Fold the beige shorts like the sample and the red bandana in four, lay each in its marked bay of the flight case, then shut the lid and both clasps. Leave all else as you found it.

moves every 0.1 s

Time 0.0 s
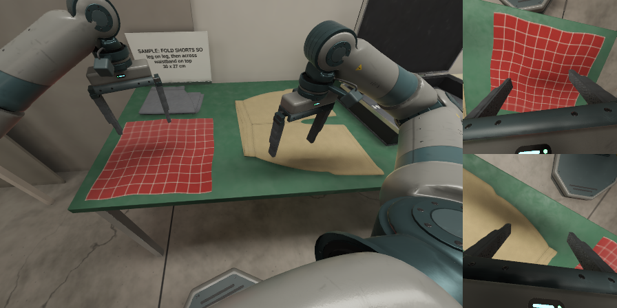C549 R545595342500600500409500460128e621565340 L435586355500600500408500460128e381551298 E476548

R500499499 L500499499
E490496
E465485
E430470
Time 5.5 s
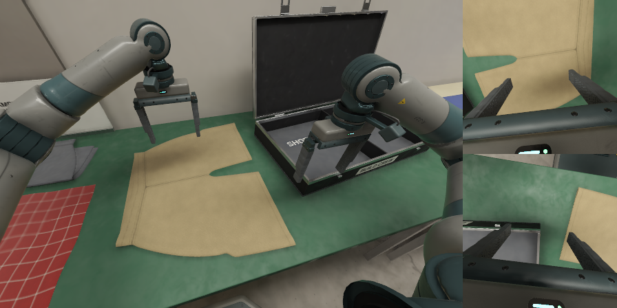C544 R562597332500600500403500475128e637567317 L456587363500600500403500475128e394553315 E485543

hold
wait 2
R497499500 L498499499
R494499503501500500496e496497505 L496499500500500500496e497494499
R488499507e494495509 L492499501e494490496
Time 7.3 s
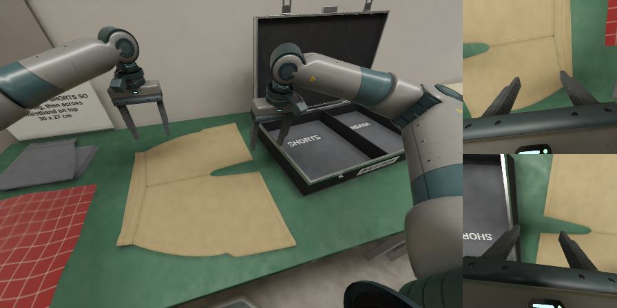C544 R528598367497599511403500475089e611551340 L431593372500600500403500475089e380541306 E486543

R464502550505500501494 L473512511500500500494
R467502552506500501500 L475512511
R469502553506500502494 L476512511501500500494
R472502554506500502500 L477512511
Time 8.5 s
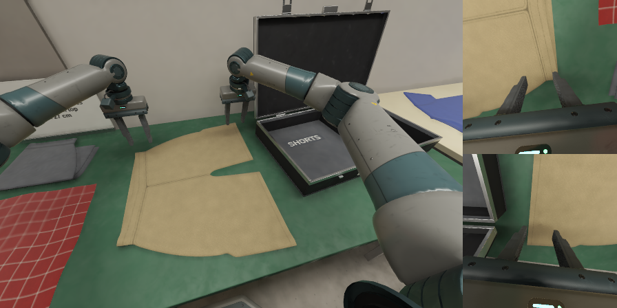C544 R503610420495597522403500476058e576555353 L411611384500600500403500476057e379551306 E486543

R486528549504500501500 L489525509501500500500
R488523541504500501500 L491521507
R491519533504500501497 L493517506
R494513524 L495512504
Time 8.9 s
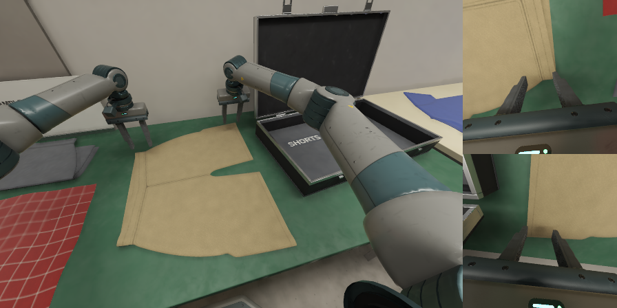C544 R500617432494597525403500476055e564558354 L409617386500600500403500476057e379555306 E486543

R496509516 L497508502500500500497
R498505508
hold
hold
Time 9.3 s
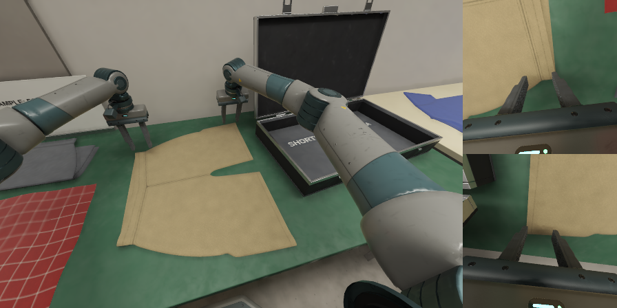C544 R499619437494596527403500475055e560559354 L408620387500600500403500476054e380556306 E486543

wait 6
R501498498 L501498498
hold
L501498498
R501498498
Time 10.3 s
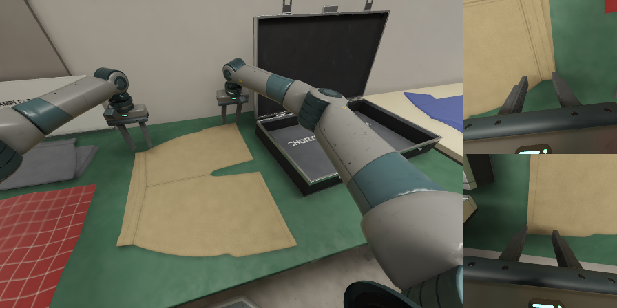C544 R499619437494596527403500475055e560559355 L408619387500600500403500476054e380556306 E486543

hold
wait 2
R500500499 L500501499
R500502500 L500503499
R499506501 L500507499e504502503
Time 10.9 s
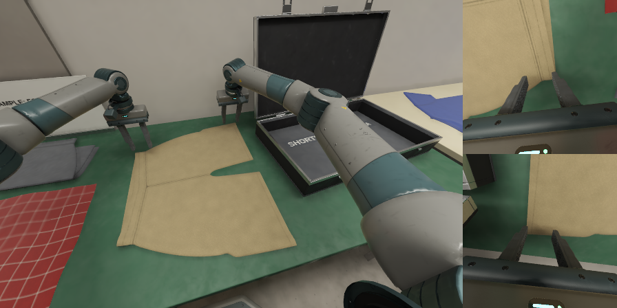C544 R499620437494596527403500475055e560559355 L408620387500600500403500476054e380557306 E486543

R499509502 L500509499
R499511502 L500512499
R499512503 L500513499
R499512503 L499514499
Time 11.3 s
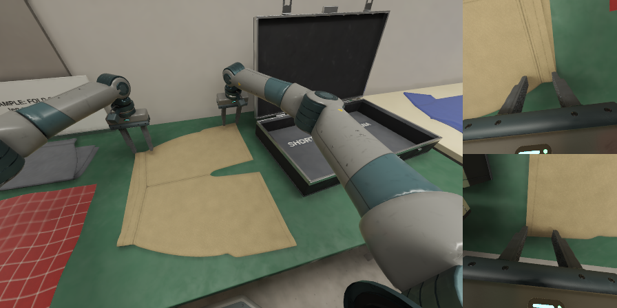C544 R498624438494596527403500476055e558561354 L408624387500600500403500476054e380558306 E486543

R498512503 L499513500
R499512503 L499513500
R499512503 L500513500
R500510502 L500510499
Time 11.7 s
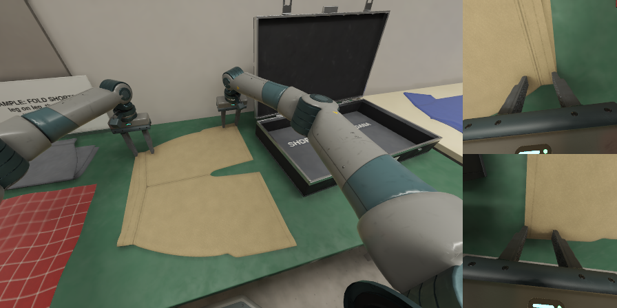C544 R498628439494596527403500476055e556563354 L408629388500600500403500475054e380560306 E486543

R500507501 L500507499
R500503500 L500504499
hold
hold
hold
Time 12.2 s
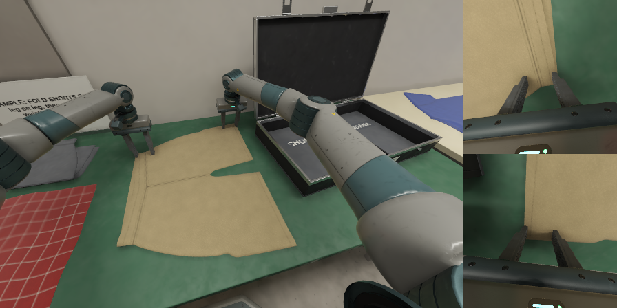C544 R498630440494596527403500475055e555564354 L407630388500600500403500475054e380562306 E486543

R500500499
L500501499
R500501499 L500502499
L500503499
R500502499
hold
R500501499
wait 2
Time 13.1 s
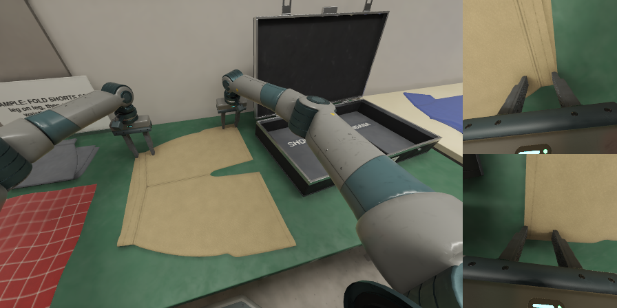C544 R497630440494596527403501475055e554564355 L407630388500600500403500475054e380562307 E486543

R499501499500500500490 L502502499500500500492
R498501498500500500490 L503502500500500500490
R497501498500500500490 L504502500500500500494
R497501498500500501490 L505502500500500500490
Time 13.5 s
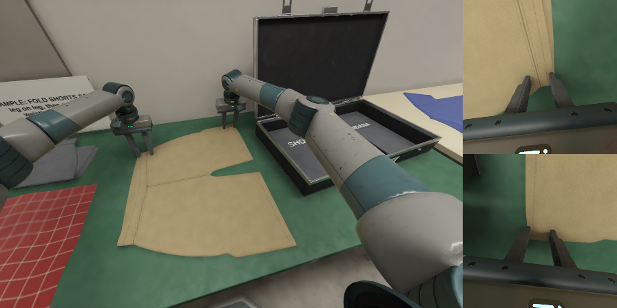C544 R497630440494596527403501475043e554564355 L408630388500600500403500475041e381562307 E486543

R496501498500500501490 L505502500
R496501498500500500493 L506502500500500499494
R496501498500500500500 L506502500
R496501498500500500494 L505502500500500499493
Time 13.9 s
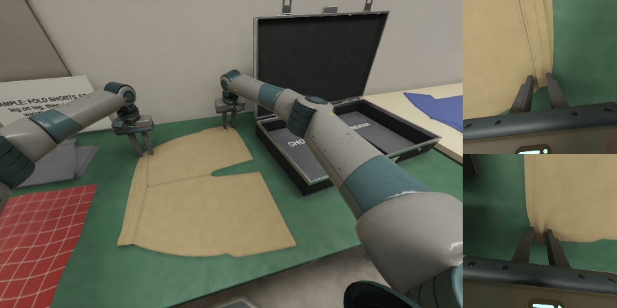C544 R496630440494596527403500475028e553564355 L409630388500600500403500475029e381562308 E486543

R496501498 L505502500
R496501498500500500494 L505502500500500500494
R496501497 L506502500
R496501497500500500493 L506502500500500500493
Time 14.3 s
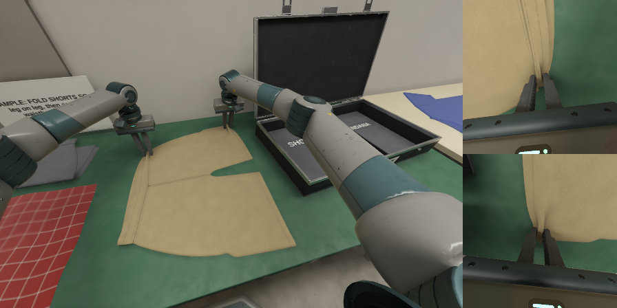C544 R494630439494596527403501476012e552564355 L410630389500600500403500475012e382562308 E486543

R496501497 L506502500
R496501498500500501495 L505502500500500500494
R495501497 L505502500500500500494
R495501497500500500495 L505502500500500499495
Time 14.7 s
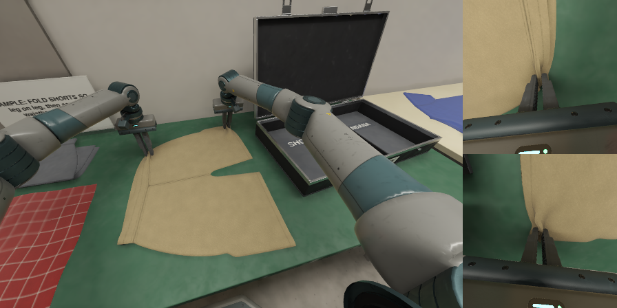C544 R493630439493596527403500476009e552564355 L412630389499600500403499475010e383562309 E486543

R495501497500500500495 L505502501500500499495
R496501498 L505503501500500499495
R497501498
hold
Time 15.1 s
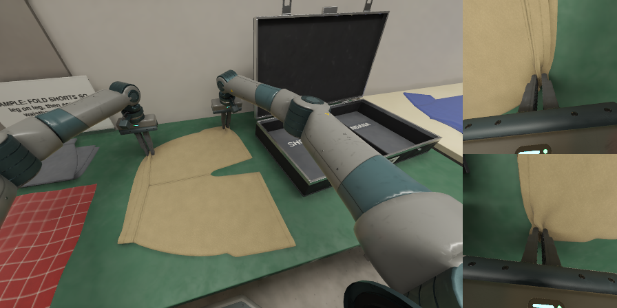C544 R492630439494596527403501476009e551564355 L413630389500600500403500475010e384562309 E486543

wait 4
R500499498 L502501499
R500495498 L502499498501500500500
R500489497 L502495498
R501481496501500501500 L501491497502500500500
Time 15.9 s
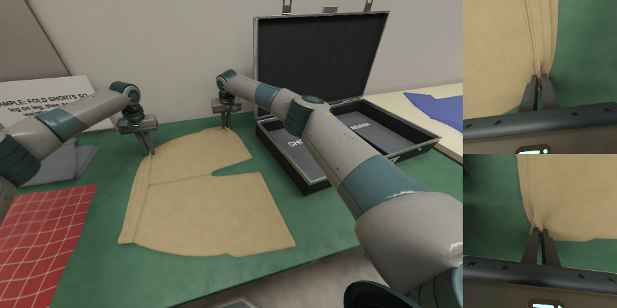C544 R492629438494596527403500476009e551563354 L413630389500600500403500475010e383562308 E486543

R502471493502500501500 L501485496502500501500
R503465491 L501480494503500501500e493490496
R504459489502500501500 L501476494504500501500e492488496
R504456487502500501500 L501475493504500501500e491486495
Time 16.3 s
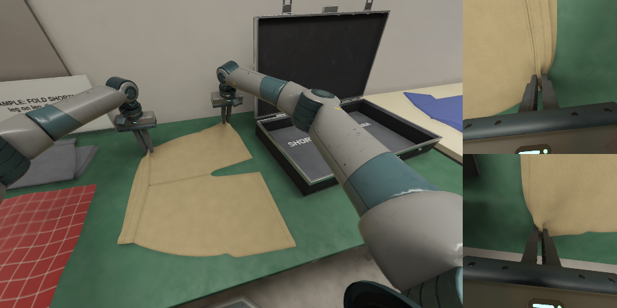C544 R492621437493595529403500476009e557559355 L413626388499600503403500475010e380559307 E486543

R505455485503500501500 L502475493504500501500
R505455483 L502475492504500501500
R505456482503500500500 L503475491504500501500
R505456480502500500500 L503477490504500501500
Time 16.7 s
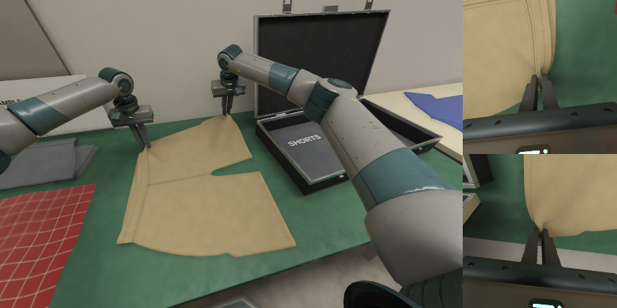C544 R494605432492594532403500476009e564552354 L414617386498600508403500475010e377554304 E486543

R506458478503500500500 L502478489504500501500
R506459476502500501500 L502478489504500501500
R507461474502500501500 L502479489504500501500
R507462473502500501500 L503480488504500501500
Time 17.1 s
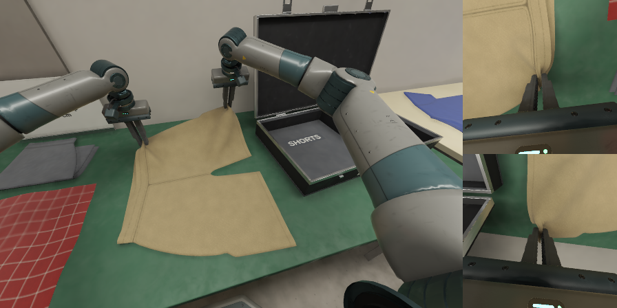C544 R495592425491593535403500476009e571546354 L414610383497599513403500475010e373551301 E486543

R508464471502500501500 L504480487504500501500
R508465469502500500500 L504480486504500501500
R509467467502500500500 L504480485504500501500
R509469465503500500500 L504482484504500501500
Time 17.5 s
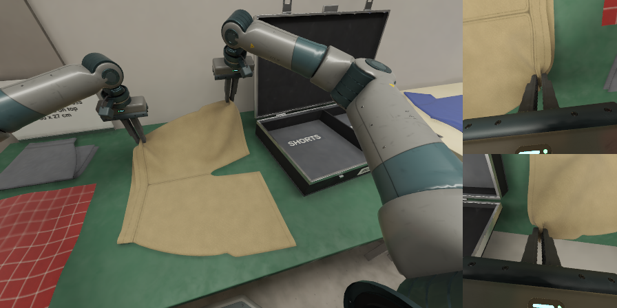C544 R498581416491592538403500476009e577541352 L416604379496598517403500475010e369549298 E486543

R510471464 L504483484503500501500
R509473464502500501500 L504484483503500501500
R509477465502500501500 L504484484503500501500
R509479467502500501500 L504486484504500501500
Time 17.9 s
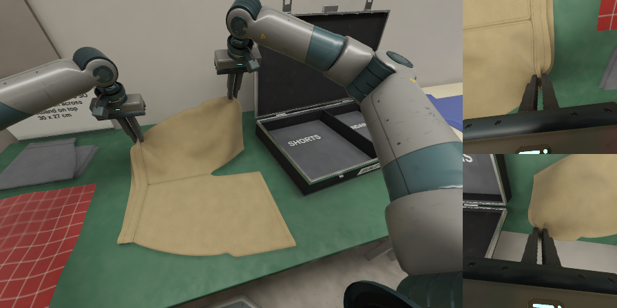C544 R500572405490591541403500476009e584537350 L417599374495598521403500475010e366547295 E486543

R508483470 L503488486
R507487475501500500500 L503491488e495493494
R504491481 L502493492501500500500e497496497
R504494487 L501495494501500500500e498498498
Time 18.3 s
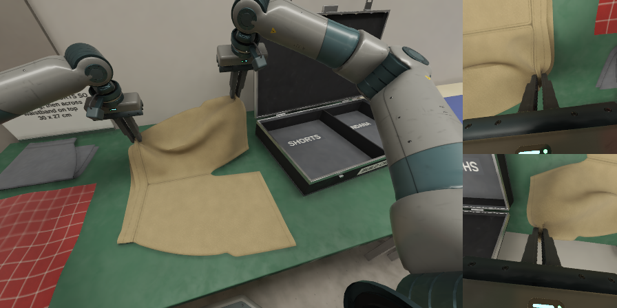C544 R503568397489590542403500476009e588535349 L418596371494597524403500475010e364545293 E486543

Le500498500
hold
hold
hold
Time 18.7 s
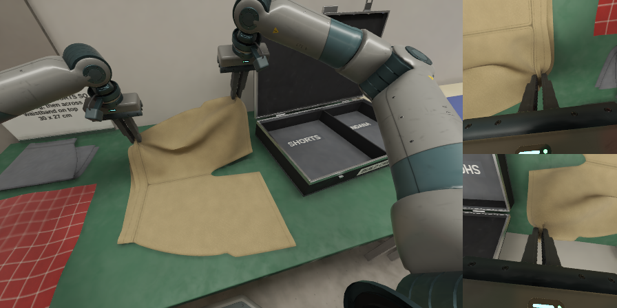C544 R503568395490590542403500476009e589534348 L418596370494597525403500475010e364545293 E486543

L501499499
hold
hold
hold
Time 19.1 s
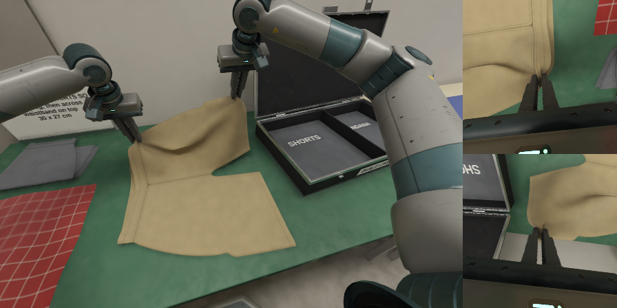C544 R503568395490590542403500476009e589534348 L418596370494597525403500475010e364544293 E486543

hold
hold
hold
hold
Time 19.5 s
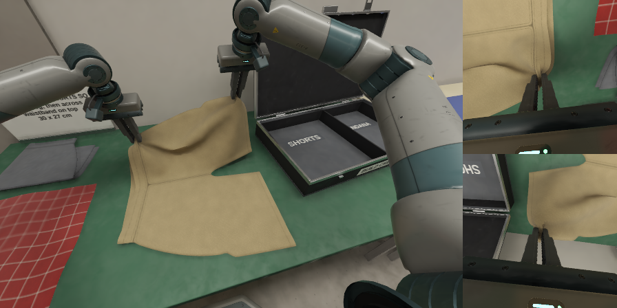C544 R503568395490590542403500476009e589534348 L418596370494597525403500475010e364544293 E486543

hold
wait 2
B499500500
B493500500
B480500500
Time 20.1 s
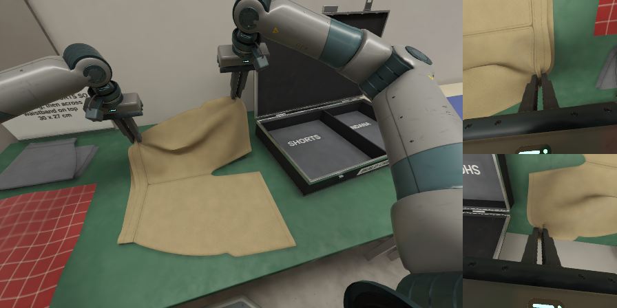C544 R503568395490590542403500476009e589534347 L418596370494597524403500475010e364544292 E486543

L501497497501500501500 B465500500
L501495494 B453500500
B444500500
B439500500
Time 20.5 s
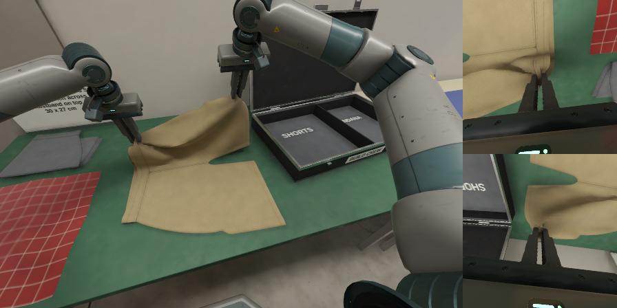C544 R503567394489590542403500476009e589534348 L418595369493597525403500475010e363544292 E486543

B438500500
B441500500
B448500500
B457500500
